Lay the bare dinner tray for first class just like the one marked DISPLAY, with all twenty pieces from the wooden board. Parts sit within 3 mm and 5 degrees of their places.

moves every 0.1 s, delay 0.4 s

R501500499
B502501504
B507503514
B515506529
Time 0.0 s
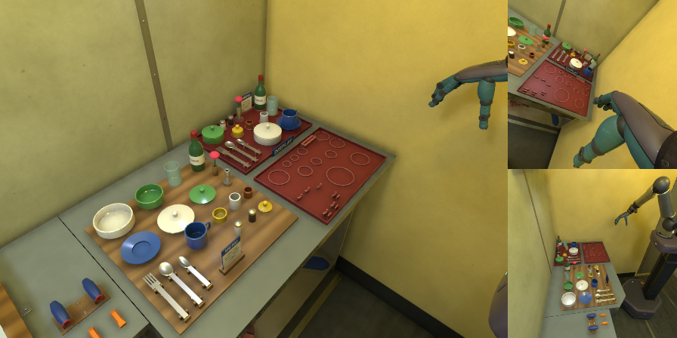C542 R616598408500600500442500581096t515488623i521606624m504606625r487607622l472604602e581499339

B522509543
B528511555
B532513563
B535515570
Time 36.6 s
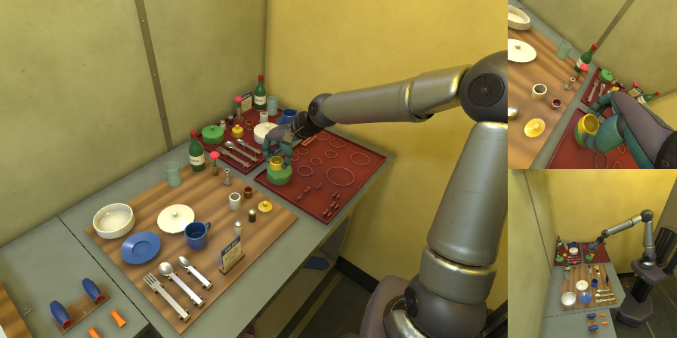C542 R518649425500600500426500567033t515522624i524571626m506570625r490543556l478542551e581551345

R529541521
R516538511
R508530505
R503518501
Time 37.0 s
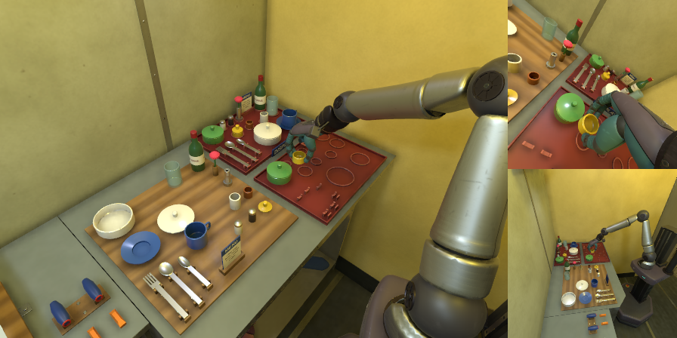C542 R536656438500600499426500567033t515522624i524571626m506570625r490543556l478542551e591556354

hold
hold
Rt501509499
hold
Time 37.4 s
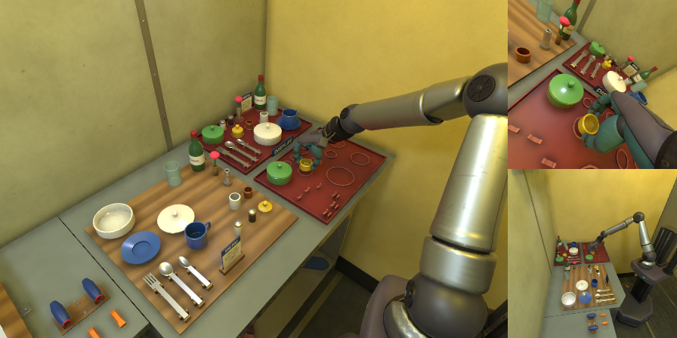C542 R541667442500600499426500567033t515522624i524571626m506570625r490543556l478542551e596563363

hold
hold
R500500499
R500502500499500501500
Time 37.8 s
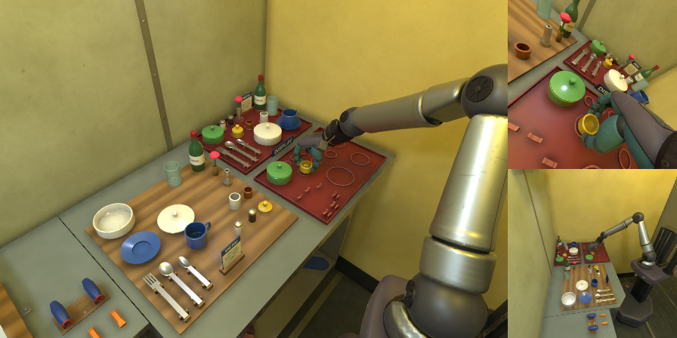C542 R541669443500600500426500567034t515522624i524571626m506570625r490543556l478542551e597564364

R500504500
R500506500
R500505499
R501504499
R501503499
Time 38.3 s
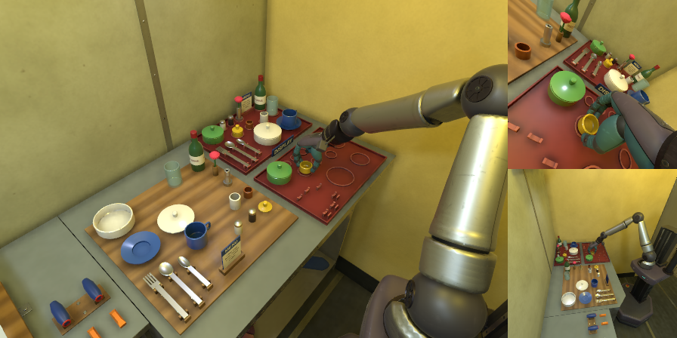C542 R541669443499600499426500567034t515522625i524571626m506570625r490543556l478542551e597564365

hold
R500500499
hold
hold
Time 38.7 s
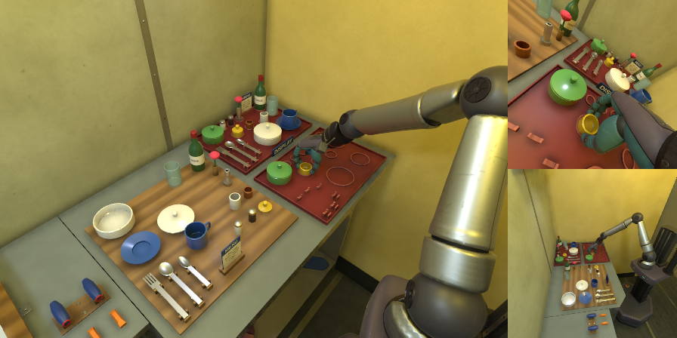C542 R541671443499600499426500567034t515522625i524571626m506570625r490543556l478542551e597565366

Rt501505499i500498499m500498499
Rt500501500i500499500m500499500
Rt500498500i500502500m500502500
Rt500496500i500504500m500505500
Rt500492500i500509500m500509500r500499502l500499501
Rt500494500i500507500m500508500r501497503l501498505
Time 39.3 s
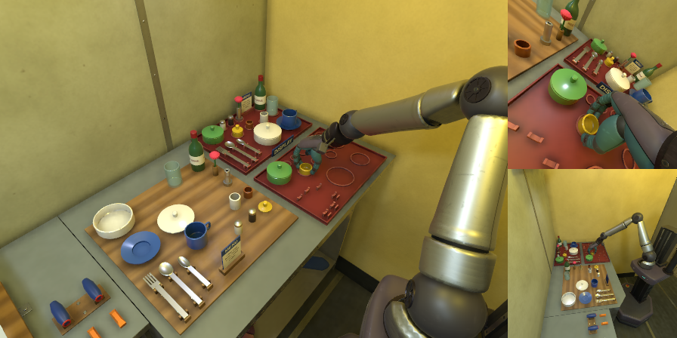C542 R541671443499600499426500567034t516521625i524571625m506570625r490543556l478542551e597565366

Rt500497500m500504500r500498506l500499503
Rr500499504l501498505
R500496499r500500503l501499504
R500489499r500500502
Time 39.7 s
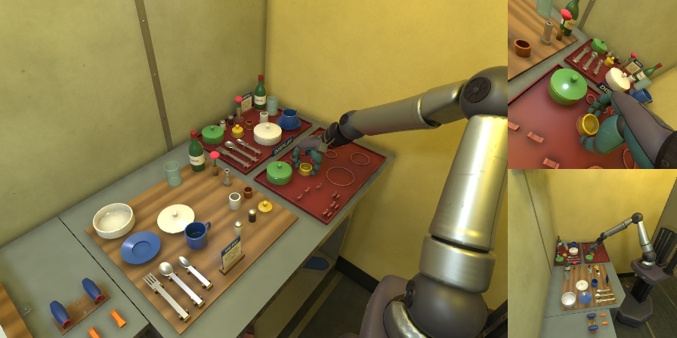C542 R541671443499600499426500567047t515515625i524577625m507577625r490542557l478542552e597565366

R498478497r500500502l500500502
R494466495r500500502
R484459488r500500502l500500501
R471458479r500500502
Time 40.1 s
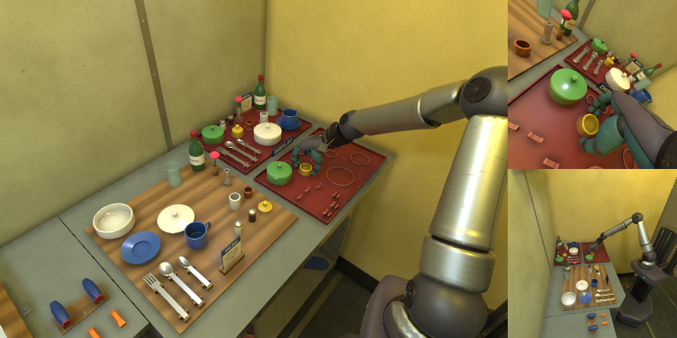C542 R541671443499600499426500567051t515514625i524580625m507579625r490540562l479539558e597565366

R458465470
R449476463501499500500
R444488460
R442496459
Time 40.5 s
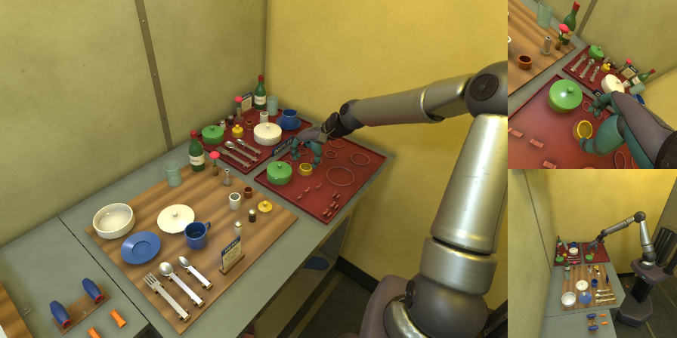C542 R539661441499600499426500568051t515514625i524580625m507579625r490540565l478539559e595561361

R442501458
R442504458500499500500
R442506458
R442508458
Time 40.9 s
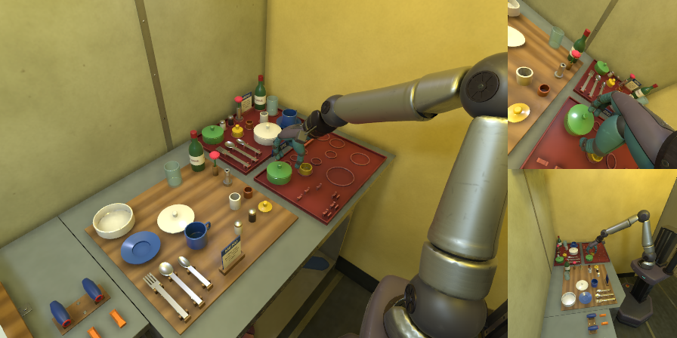C542 R523654430499600500426500567051t515514625i524580625m507579625r490540566l478539559e586554352

R445509461
R451510465501499500500
R462510472
R474511480
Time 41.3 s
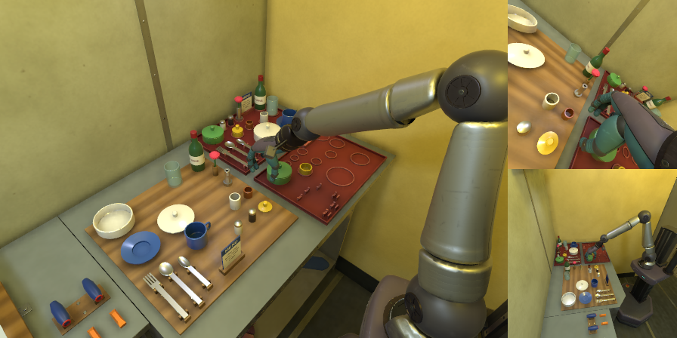C542 R504655417499600499425500566051t515514625i524580625m507579625r490540566l478539559e575552347

R486510488
R494506494500500500500
R498503498
hold
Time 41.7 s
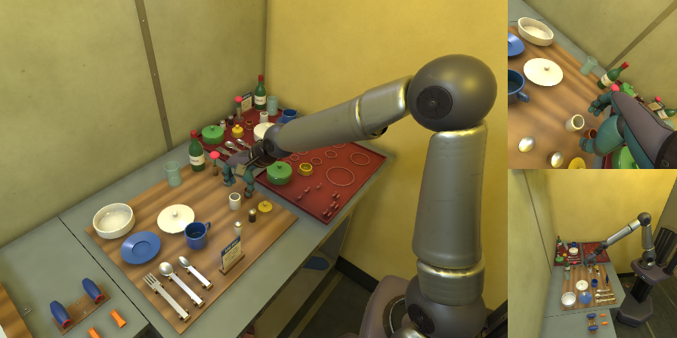C542 R489659406500600500425500566051t515514625i524580625m507579625r490540566l478539559e563552343

hold
hold
R502506500t500505500i500495500m500495500
R502512500
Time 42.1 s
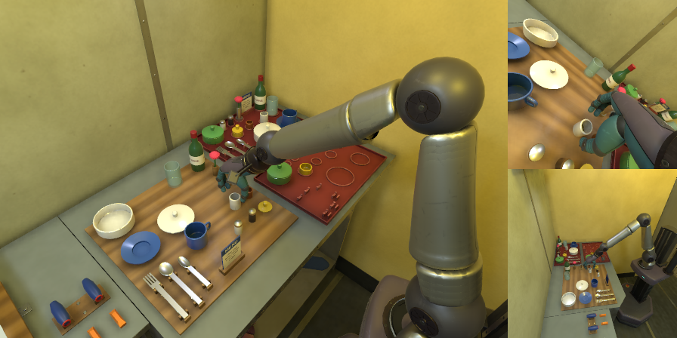C542 R486661404500600500425500566051t515514625i524580625m507579625r490540566l478539559e559552343

R502516500t500505500i500495500m500495500
R502515500t500505500i500495500m500496500
R502510499t500505500i500495500m500496500
R501505500t500505500i500495500m500496500
Rt500505500i500495500m500496500
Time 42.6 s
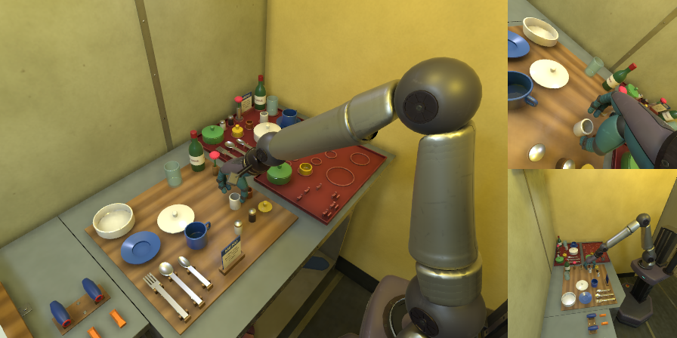C542 R486662404500600500425500566044t515517625i524576625m507576625r490540566l478539559e558553343

Rt499505500i500495500m500496500
Rt499505499i500495500m500496500
Rt500500499i500500499m500495500
Rt501505499i499498499m500499500
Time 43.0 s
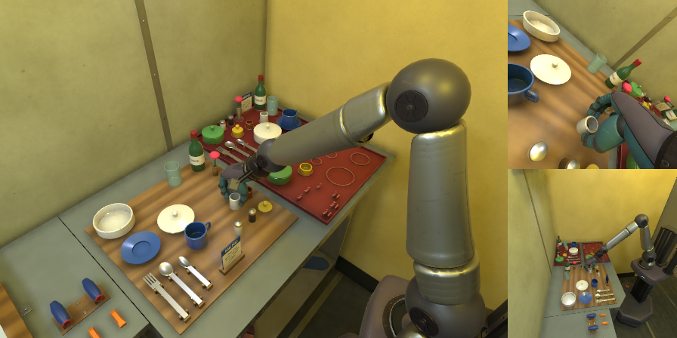C542 R486666404500600500425500566033t516523625i524570625m506571625r490540566l478539559e557554345

Rt501511498i499496499m500498499r500501498l501500499
Rt501516497i499493499m500496498r500500497l501500497
R501498499r500500497
R501492500i499492498m499494498r500500497l501500497
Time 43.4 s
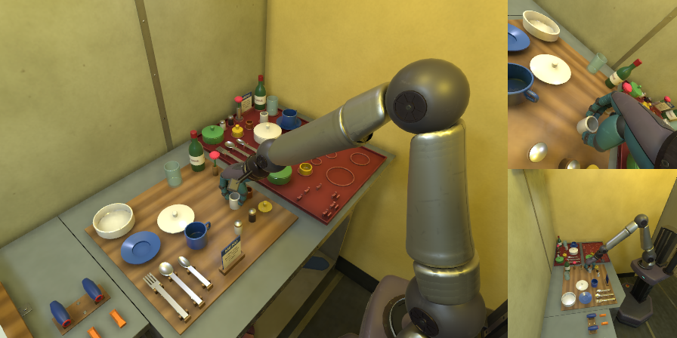C542 R486666404500600500425500566027t515524625i524567626m507567625r490540566l478539559e557554346

R502484500r500500497
R505471503r500500497l500500498
R510461507r500500497l500500498
R522457515
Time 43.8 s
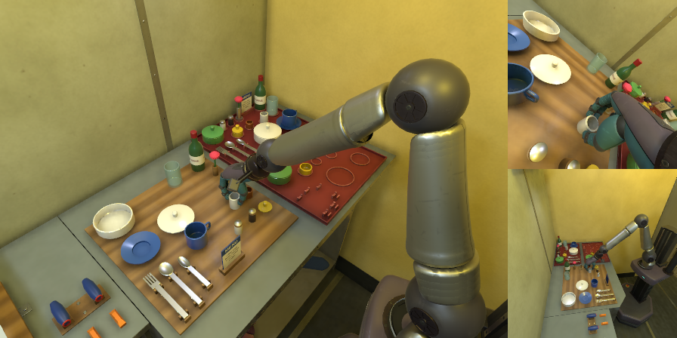C542 R486666404500600500425500566025t515527625i524567626m507568625r490540563l479539557e557554346

R534459524500501500500r500501498l500501498
R546468533
R553479539
R556490542499501500500r499501499l500501499
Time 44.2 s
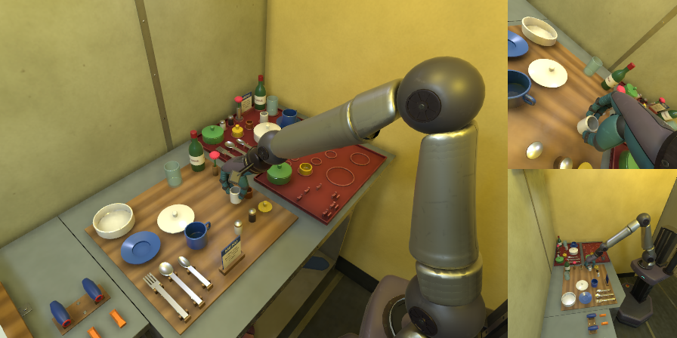C542 R487659405500600500425500566025t515527625i524566625m506567625r490540560l479540554e561552343

R558497543
R558503543500501500500
R559506542r500501499l500501499
R559508542500501500500
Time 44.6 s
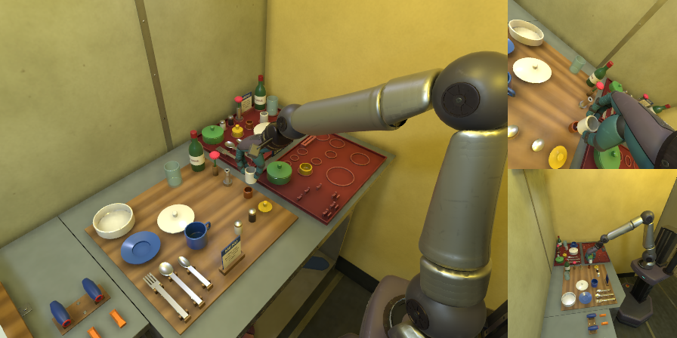C542 R502648416500600500425500567025t515527625i524566625m506567625r490541558l479541552e573550342

R558509542500501500500
R558511542
R557512542501501500500
R558513542501502500500e531520527
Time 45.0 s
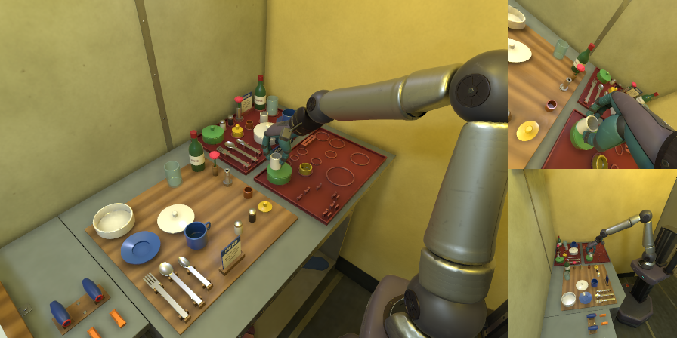C542 R518648428500600500426500567025t515527625i524566625m506567625r490542557l478542551e579551347

R558514542
R557516541
R555517540500501500500
R549519535
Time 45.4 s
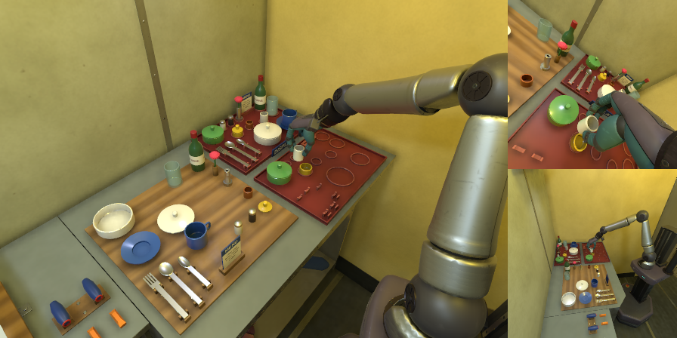C542 R536652442500600500426500568025t515527625i524566625m506567625r490542556l478542551e588556355

R542520530
R529520520
R518518512
R508512505
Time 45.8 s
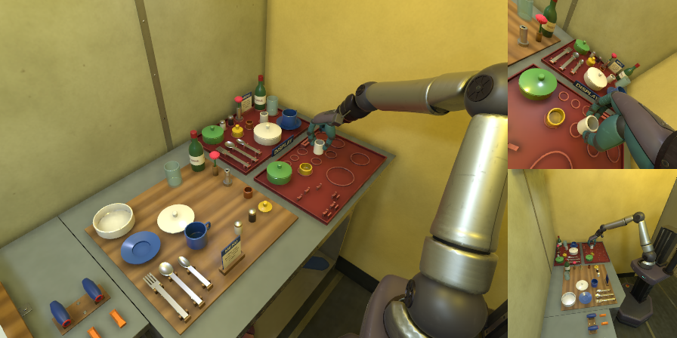C542 R554657455500600500427500569025t515527625i524566625m506567625r490542556l478542551e598564364

hold
hold
hold
hold
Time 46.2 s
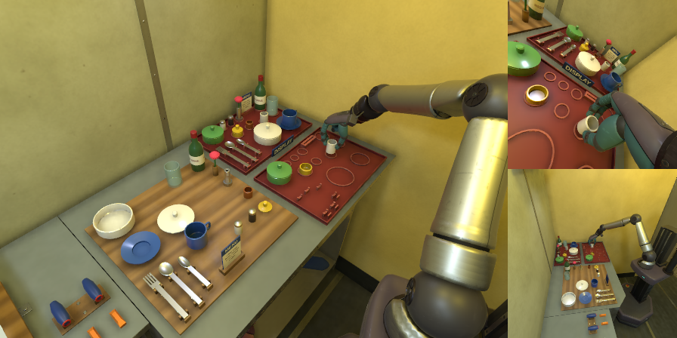C542 R565664464500600500428500569025t515527625i524566625m506567625r490542556l478542551e603572371

hold
Rm500493497r500501499
hold
R499499498
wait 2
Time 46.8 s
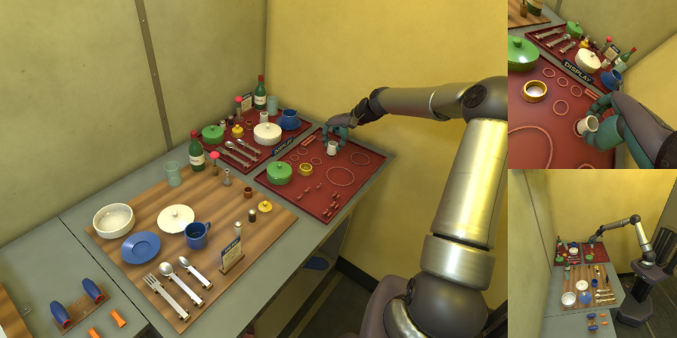C542 R566665464500600500428500569025t515527625i524566625m506567625r490542556l478542551e603572371

R500499499
hold
hold
R501500499499500501500
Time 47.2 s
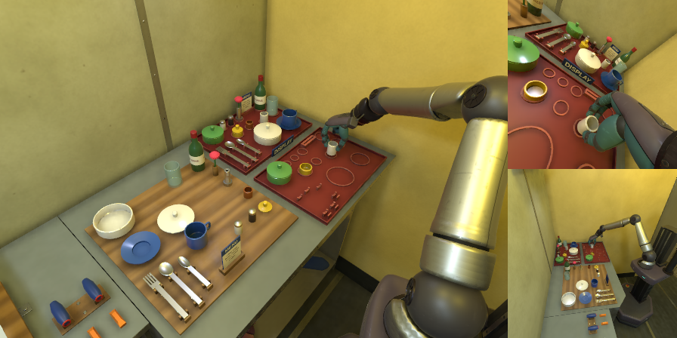C542 R566665464500600500428500569025t515527625i524566625m506567625r490543555l478542551e603572371

R501501498499500502500
R501504498499500503500
R500505499
R500506499
R500505499
hold
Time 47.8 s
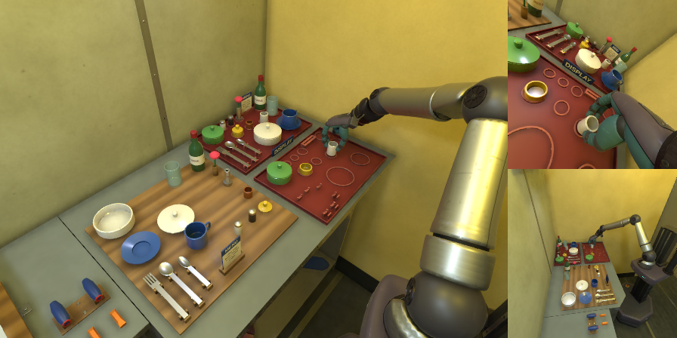C542 R566665464499600499428500569025t515527625i524566625m506567625r490543555l478542551e604572371

hold
hold
hold
hold
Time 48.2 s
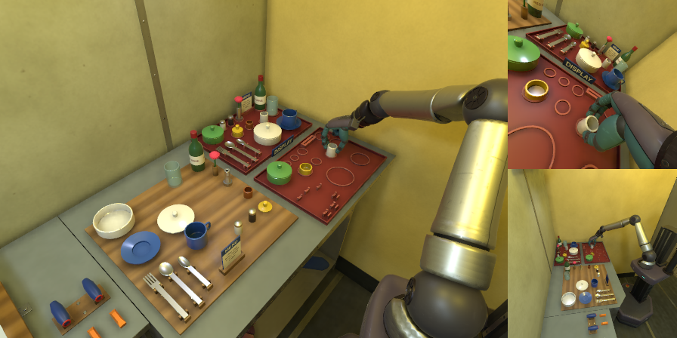C542 R566667464497600499428499569025t515527625i524566625m506567625r490543555l478542551e605573372

Rt501507498i499496499m500497499
Rt500499500i500500501m500499500
Rt500498500i500502500m500502500
Rt500496500i500504500m500504500
Rt500490500i500511499m500511500r500499502l500499501
Rr500498506l501498505
Rt500495500i500506500m500505500r500499504l500499503
Ri500501500r500497504l501498505
Rr500499505l500499504
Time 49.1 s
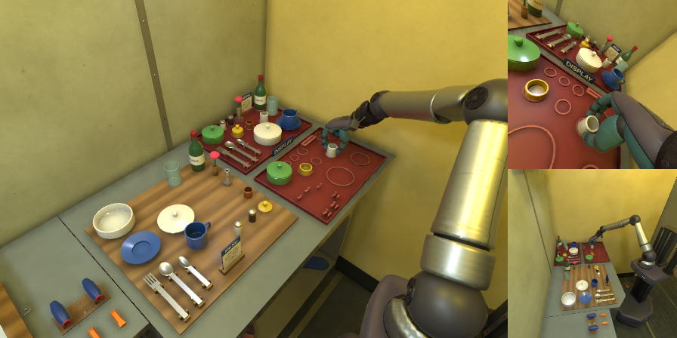C542 R566668464497600499428499569030t514524625i524568626m506569625r490543555l478542551e605574372

hold
R499496499r500501503l500500502
R498490498
R492482494r500500501l501500501
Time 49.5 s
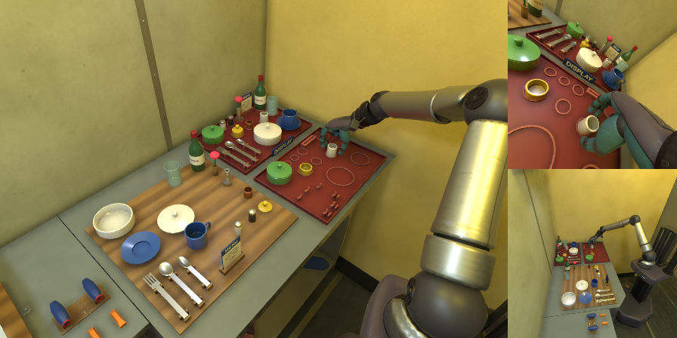C542 R566668464497600499428499569047t514516625i524578625m506578625r490540561l478540556e605574372

R483476487
R469476477
R457478469500499499500
R447483462
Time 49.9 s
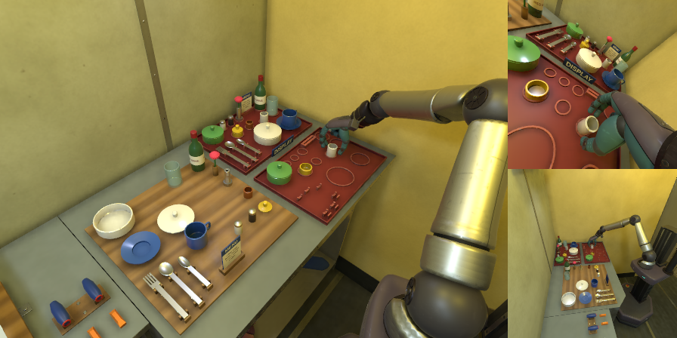C542 R566667464497600499428499569047t514516625i524577625m506578625r490540565l478539559e605573372

R442488459501499499500
R440491457
R440494457500499499500
R440495457
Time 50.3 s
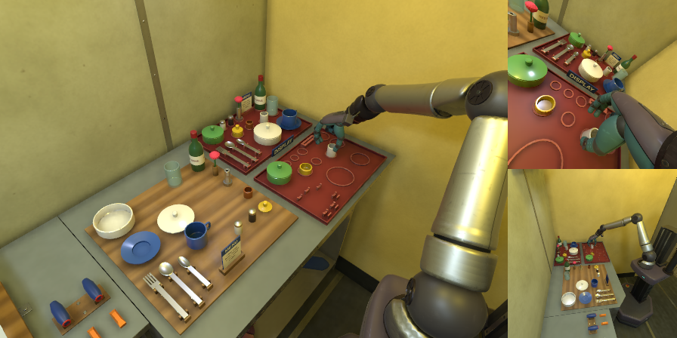C542 R558660458497600499428499569047t514516625i524577625m506578625r490540566l479539559e601567367

R440497457500498500500
R440499456
R440500456
R440502456501499499500
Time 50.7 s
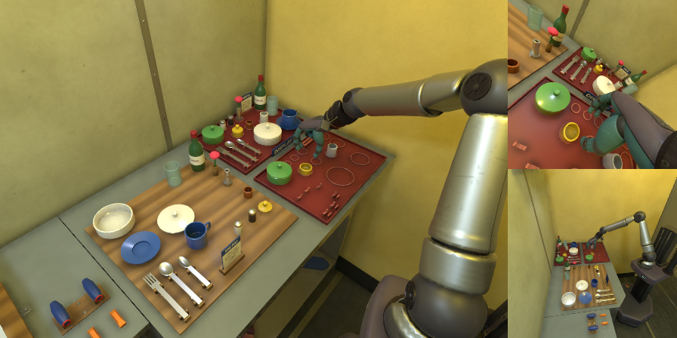C542 R539656445499600500427499568047t514516625i524577625m506578625r490540566l479539559e591559360

R440504457
R444508460500499499500
R451512465500499500500
R463517473500499500500
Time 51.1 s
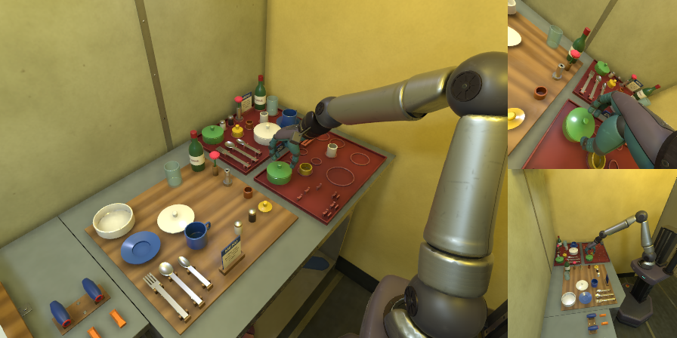C542 R520656432499600499426499567047t514516625i524577625m506578625r490540566l479539559e581555354

R477519482
R488516490
hold
hold
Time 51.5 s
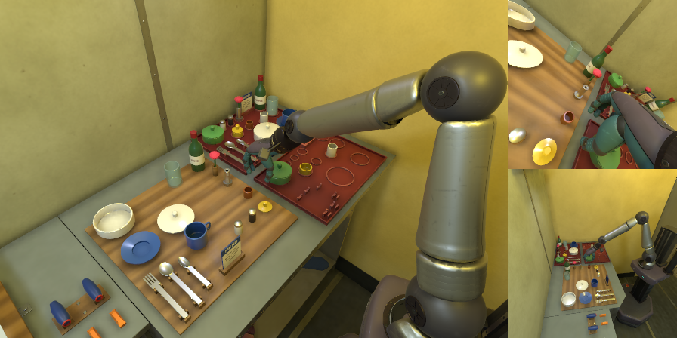C542 R501658419500600500425500566047t514516625i524577625m506578625r490540566l479539559e569553349

hold
hold
hold
hold
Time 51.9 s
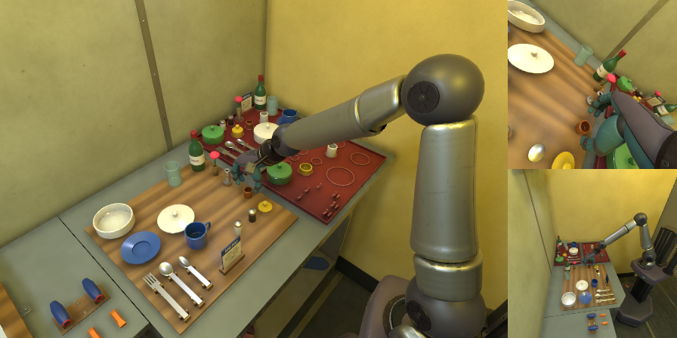C542 R495664414500600500425500566047t514516625i524577625m506578625r490540566l479539559e564554350

hold
R502500500
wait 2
R501499500
R501499500
hold
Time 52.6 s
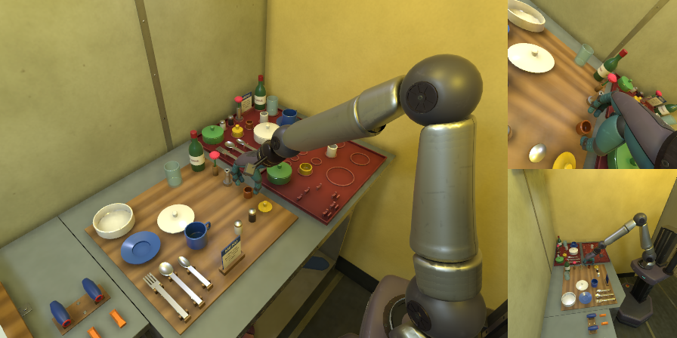C542 R495664414500600500425500566047t514516625i524577625m506578625r490540566l479539559e564554350

hold
R501506499t501506500i500495500m500495500
R501512499
R501515499t500506500i500495500m500495500
R501514499t500505500i500495500m500496500
R501509499t500505500i500495500m500496500
R501505499t500505499i500495500m500496500
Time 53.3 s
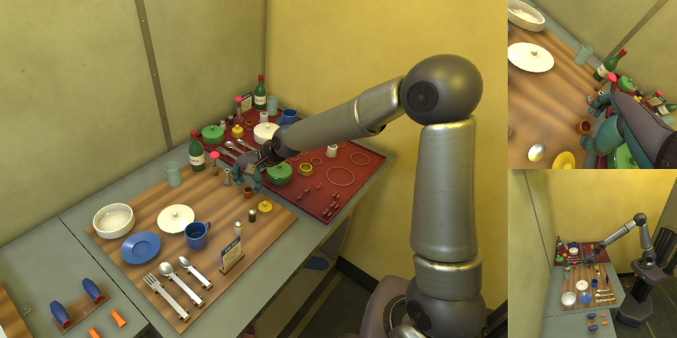C542 R495665415500600500425500566044t515517625i524576625m506576625r490540566l479539559e564555351

R501501500t500505499i500495500m500496500
Rt500505500i500495500m500496500
Rt500498500i499500500m500496500
Rt500498500m500495500
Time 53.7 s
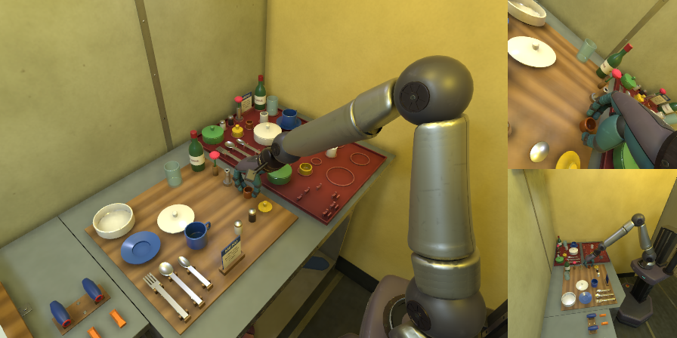C542 R496669414500600500425500566030t515524625i524569625m506570625r490540566l479539559e563556353

Rt500502500i500498500m501500500
Rt501509498i500495499m500500499r500500499l500500499
Rt501511498i500495499m500499499r500500497l500500497
R501498499t501508498
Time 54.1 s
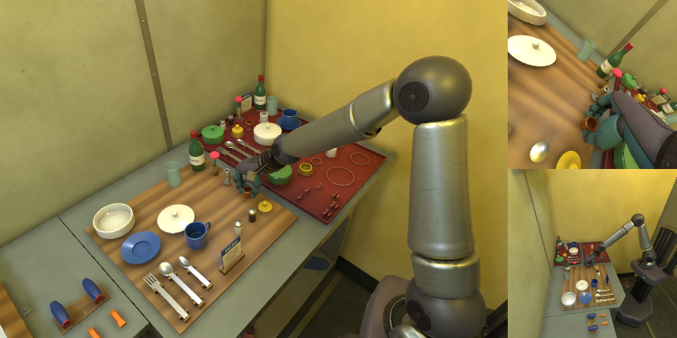C542 R496670414500600500425500566024t515527625i524566626m506566625r490540566l479539559e563556354

R501492500t501508498i499495499m500497499r500500497l501500497
R502483501t501509498i499494499r500500497
R508470505i499494498m500496499r500500497l501501498
R516461510i499493498r500500497l500500498
